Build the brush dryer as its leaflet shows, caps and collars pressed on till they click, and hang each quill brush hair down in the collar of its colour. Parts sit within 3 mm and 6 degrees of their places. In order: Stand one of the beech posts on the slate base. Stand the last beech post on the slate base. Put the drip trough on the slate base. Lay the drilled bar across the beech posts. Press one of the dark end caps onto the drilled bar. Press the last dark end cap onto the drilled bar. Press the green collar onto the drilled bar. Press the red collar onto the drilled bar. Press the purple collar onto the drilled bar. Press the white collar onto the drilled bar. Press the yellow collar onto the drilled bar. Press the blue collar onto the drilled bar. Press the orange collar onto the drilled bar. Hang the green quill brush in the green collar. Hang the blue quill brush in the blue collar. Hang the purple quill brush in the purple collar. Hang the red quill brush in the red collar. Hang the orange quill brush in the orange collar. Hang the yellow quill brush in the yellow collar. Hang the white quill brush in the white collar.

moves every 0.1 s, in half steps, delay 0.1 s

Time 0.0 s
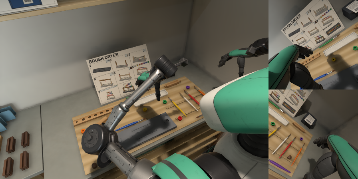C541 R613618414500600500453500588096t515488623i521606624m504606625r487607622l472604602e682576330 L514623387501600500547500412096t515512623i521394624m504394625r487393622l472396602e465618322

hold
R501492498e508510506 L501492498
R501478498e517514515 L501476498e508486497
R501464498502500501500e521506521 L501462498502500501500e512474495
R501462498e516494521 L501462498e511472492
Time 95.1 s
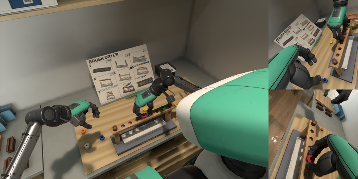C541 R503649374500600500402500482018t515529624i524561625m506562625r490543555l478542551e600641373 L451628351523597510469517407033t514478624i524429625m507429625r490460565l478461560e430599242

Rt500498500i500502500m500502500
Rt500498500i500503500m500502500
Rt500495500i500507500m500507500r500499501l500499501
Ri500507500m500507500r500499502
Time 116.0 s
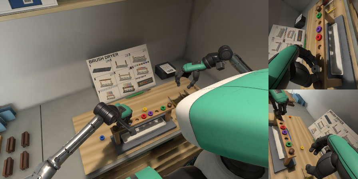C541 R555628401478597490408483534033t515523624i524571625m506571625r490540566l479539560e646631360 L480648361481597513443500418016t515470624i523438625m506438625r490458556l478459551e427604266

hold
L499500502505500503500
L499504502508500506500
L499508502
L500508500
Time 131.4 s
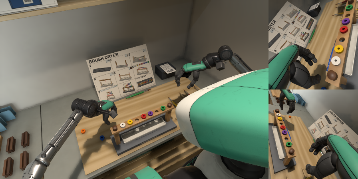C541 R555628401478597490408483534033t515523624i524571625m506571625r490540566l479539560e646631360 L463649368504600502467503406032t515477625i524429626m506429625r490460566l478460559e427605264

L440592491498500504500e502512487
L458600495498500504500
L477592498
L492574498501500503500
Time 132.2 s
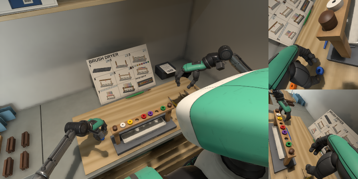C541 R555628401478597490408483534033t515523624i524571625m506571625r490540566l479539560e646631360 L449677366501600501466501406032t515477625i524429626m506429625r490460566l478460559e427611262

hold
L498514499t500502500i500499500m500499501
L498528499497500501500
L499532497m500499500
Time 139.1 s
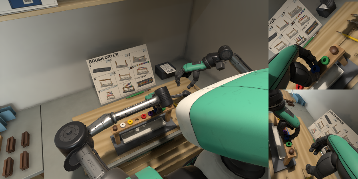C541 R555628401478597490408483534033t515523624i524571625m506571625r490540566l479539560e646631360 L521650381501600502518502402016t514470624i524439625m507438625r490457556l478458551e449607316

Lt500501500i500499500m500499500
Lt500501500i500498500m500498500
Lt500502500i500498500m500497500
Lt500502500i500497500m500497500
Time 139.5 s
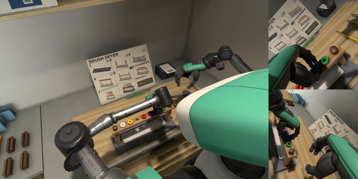C541 R555628401478597490408483534033t515523624i524571625m506571625r490540566l479539560e646631360 L521650381501600502518502402020t515472624i524437625m506437625r490457556l478458551e449607315

Lt500505500i500494500m500494500r500502503l500502503
Lr500503504l500501503
Lr500502506l501502506
Ll501501503
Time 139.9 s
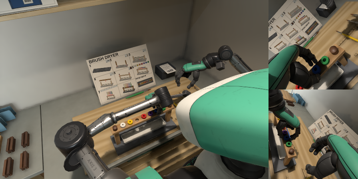C541 R555628401478597490408483534033t515523624i524571625m506571625r490540566l479539560e646631360 L521650381501600502518502402030t514476624i524431625m507431625r490459558l478459553e449607315

hold
Lr500500502l500500502
L499494502r500500502
L499482506r500500502
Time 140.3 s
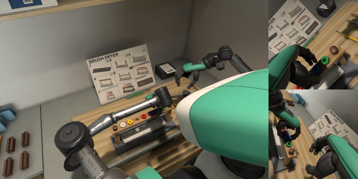C541 R555628401478597490408483534033t515523624i524571625m506571625r490540566l479539560e646631360 L521650381501600502518502402032t514477624i524430625m507430625r490460563l478460557e449607315

L498478517r500500502l500500502
L494486530r500500502e509488509
L494500530e506494505
L496510518i500499500e504500502
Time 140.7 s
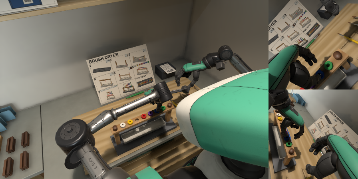C541 R555628401478597490408483534033t515523624i524571625m506571625r490540566l479539560e646631360 L520647386501600502518502402032t514477624i524430625m507430625r490460566l478460559e450606317

L500516504
L500516500l501501500
L501514498t501501500
hold
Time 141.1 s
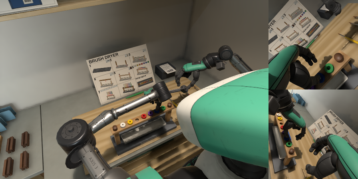C541 R555627401478597490408483534033t515523624i524571625m506571625r490540566l479539560e646630360 L520648387501600502518502402031t514476624i524429625m507430625r490460566l479461559e450606317

Lt502502501
hold
Lt503503501
L498500499t503503501
L496478500
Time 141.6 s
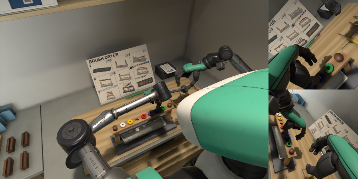C541 R555628401478597490408483534033t515523624i524571625m506571625r490540566l479539560e646630360 L520648387501600502518502402031t514476624i524429625m507430625r490460566l479461559e450606317

L477464498
L447468494t500500501
L416490490t499499500
L397508488e441502429
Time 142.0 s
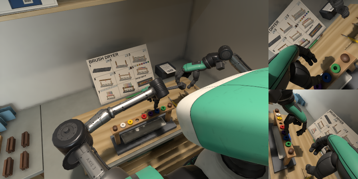C541 R555628401478597490408483534033t515523624i524571625m506571625r490540566l479539560e646630360 L515644387501600502518502402034t516479625i524429625m507430625r490460566l479461559e447604314

L388518488e443504421
L387522490e448506419
L390526489e458510422
L390530489e464508423
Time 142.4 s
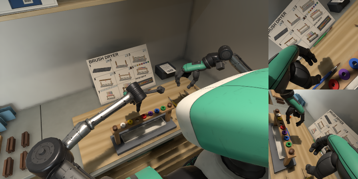C541 R555628401478597490408483534033t515523624i524571625m506571625r490540566l479539560e646631360 L494646384502600503518502402033t516477625i524429625m507430625r490460566l479461559e436605299

L390528489
L388532488499500502500
L390532489497500501500
L390532489
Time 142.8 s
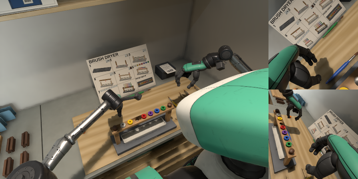C541 R555627401478597490408483534033t515523624i524571625m506571625r490540566l479539560e646631360 L471653382501600502518502402033t516477625i524429625m507430625r490460566l479461559e430607284

L392534490
L392534488499500502500
L392536488e494498466
L392538488
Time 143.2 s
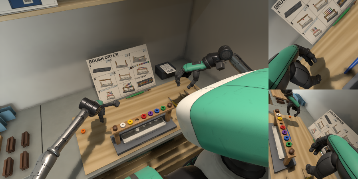C541 R555628401478597490408483534033t515523624i524571625m506571625r490540566l479539560e646631360 L449660380501600501518501402033t516477625i524429625m507430625r490460566l479461559e428608273

L396544490500500500500
L402550491
L421552493
L452552494
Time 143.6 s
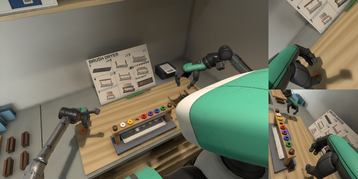C541 R555628401478597490408483534033t515523624i524571625m506571625r490540566l479539560e646631360 L427669378501600500518500402033t516477625i524429625m507430625r490460566l479461559e427609269

L479542497499500502500
L494522499
hold
L500498500
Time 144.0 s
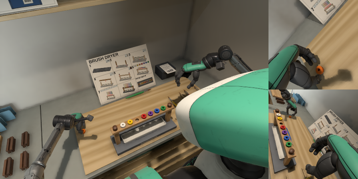C541 R555628401478597490408483534033t515523624i524571625m506571625r490540566l479539560e646631360 L420677377500600500518500402033t516477625i524429625m507430625r490460566l479461559e428612270

hold
L500506500t499501500i500499501m500498501
L502520501
L502530501m500499500
L502530501
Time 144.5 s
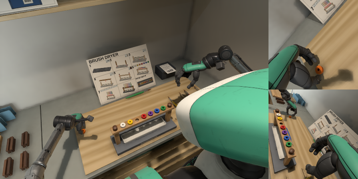C541 R555628401478597490408483534033t515523624i524571625m506571625r490540566l479539560e646631360 L420679377500600500518500402034t515478625i524428626m507428626r490460566l479461559e428612270

L500522500
hold
L499502497
hold
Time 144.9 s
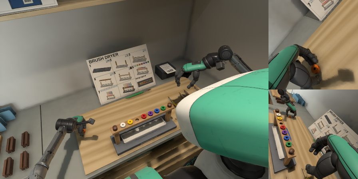C541 R555628401478597490408483534033t515523624i524571625m506571625r490540566l479539560e646631360 L420683377500600500518500402035t515478625i524428626m507428625r490460566l479461559e428614271

hold
Lt500494500i500507500m500505500
L500500500
Lt500494500i500507500m500505500
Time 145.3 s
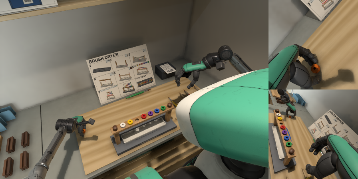C541 R555628401478597490408483534033t515523624i524571625m506571625r490540566l479539560e646631360 L420683377500600500518500402029t515475625i524431626m507431625r490460566l479461559e428614271

Lt500495500i500507500m500505500
Lt500495500i500507500m500505500
Lt500495500i500507499m500505500
L500490500501500498500t500496499i499504499m500501500
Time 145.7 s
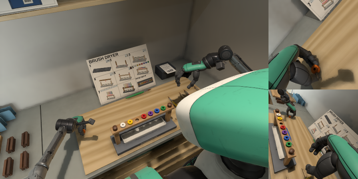C541 R555628401478597490408483534033t515523624i524571625m506571625r490540566l479539560e646631360 L420683377500600500518500402018t515471625i524439626m507436626r490460566l479461559e428614271

L500472500t501491497i499505498m500503498r500500498l500499499
L505444498502500496500t502485495i498507497m499505497r500500497l500500497e495478491
L516418499501500494500t502484495m499506497l501500497e495470487
L533406496501500489500i498508497m500507497r500500497l501500497e495470482
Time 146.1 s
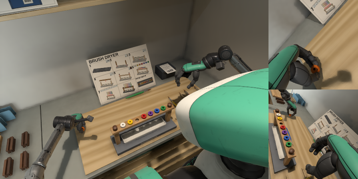C541 R555628401478597490408483534033t515523624i524571625m506571625r490540566l479539560e646631360 L421676377502600501518501402016t515469624i524439626m506437625r490460564l479461557e428612270

L554410493502500487500m500507498r500500497
L573422491502500486500l500500498
L585434490502502486500r500500497l500500498
L594446490501502485500
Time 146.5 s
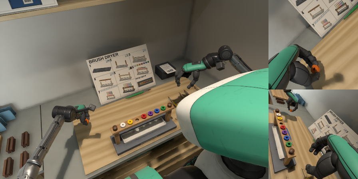C541 R555628401478597490408483534033t515523624i524571625m506571625r490540566l479539560e646631360 L433658376511599503518501402016t515469624i524439626m506437625r490460561l479461555e427607266

L599454488501500485500r500499497l500499498
L603462490502500486500
L604468488502500486500
L605472489501500489500r499499498l500499499e500494513
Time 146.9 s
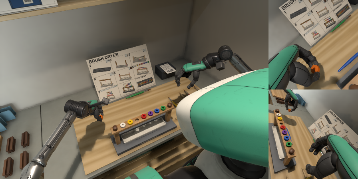C541 R555628401478597490408483534033t515523624i524571625m506571625r490540566l479539560e646631360 L454649374520598504518501402016t515469624i524439626m506437625r490459558l479460552e427605265

L608474488501500494500e500490522
L610478489
L610482489t501485496r500498499l500499499
L605486490
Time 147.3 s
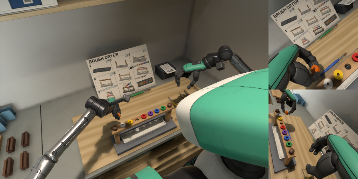C541 R555628401478597490408483534033t515523624i524571625m506571625r490540566l479539560e646631360 L476644371524597505518500402016t515469624i524439626m506437625r490458556l478459551e427604269

L598494490
L578508491
L547526494
L521530497
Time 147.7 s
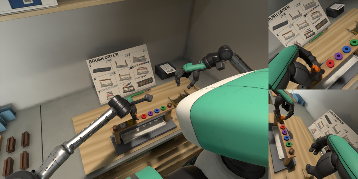C541 R555628401478597490408483534033t515523624i524571625m506571625r490540566l479539560e646631360 L494644369524597505518500402016t514469624i524439626m506437625r490457556l478458551e428605279

hold
L500502500501500498500
hold
hold
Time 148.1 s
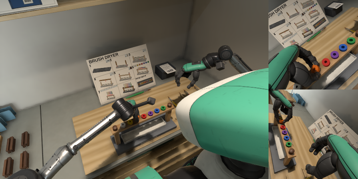C541 R555628401478597490408483534033t515523624i524571625m506571625r490540566l479539560e646631360 L496648369525597505518500402016t514469624i524439626m506437625r490457556l478458551e429607280

L502506501
L502512501499500502500
L500510500
L496504500
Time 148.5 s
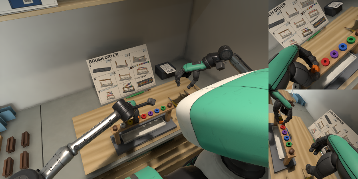C541 R555628401478597490408483534033t515523624i524571625m506571625r490540566l479539560e646631360 L496649369524597504518500402016t514469624i524439626m506437625r490457556l478458551e429608281

L494502499501500503500e499492497
L496500498499500506500
L503500499497500516500
L510500503494500526500
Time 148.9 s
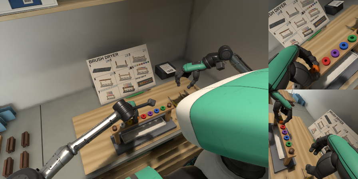C541 R555627401478597490408483534033t515523624i524571625m506571625r490540566l479539560e646631360 L495649369521598504518500402016t514469624i524439626m506437625r490457556l478458551e429607281

L512500503494500530500
L513500502495500529500
L506498501498500519500
L503498499
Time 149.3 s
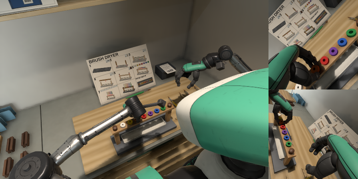C541 R555628401478597490408483534033t515523624i524571625m506571625r490540566l479539560e646631360 L497650369502600500518500402016t514469624i524439626m506437625r490457556l478458551e432605290

hold
hold
Lt501489497i499506499m500505498
Lt500496499i500502499m500502499
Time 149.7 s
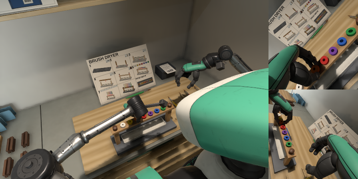C541 R555628401478597490408483534033t515523624i524571625m506571625r490540566l479539560e646631360 L496650369500600500518500402016t514469624i524439626m506437625r490457556l478458551e433604292

Lt500501500i500499500m500499500
Lt500501500m500499500
Lt500502500i500498500m500498500
Lt500502500i500498500m500498500
